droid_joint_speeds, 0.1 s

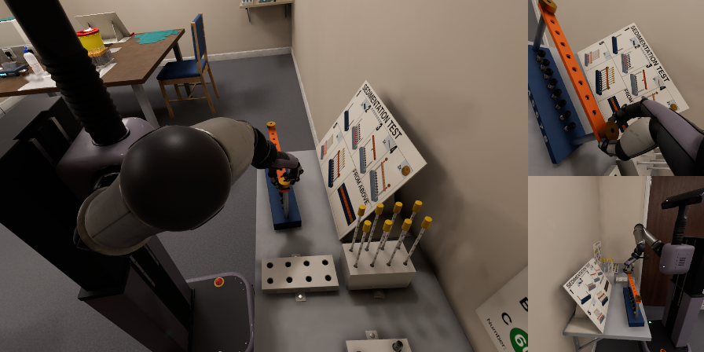R joints 140 32 54 137 -106 -53 93, 384 5 975, 0 -1 -100, 96 29 0, 26, tips 13 21 105, 20 59 106, 5 59 105, -8 33 55. Torso joints 737. Base. Camera 310 -466 1437, 4 74 -67, 99 -14 -9

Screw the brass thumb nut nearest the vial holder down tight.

[0.04, -0.89, 0.23, -0.41, 0.87, -1.01, 1.79, 0.89, -0.001, 0.034, -0.008, 0.001, -0.013, 0.002, 0.000, 0.000, 0.000, 0.000, 0.000, 0.000, 0.000, 0.000, 0.000, 0.00]
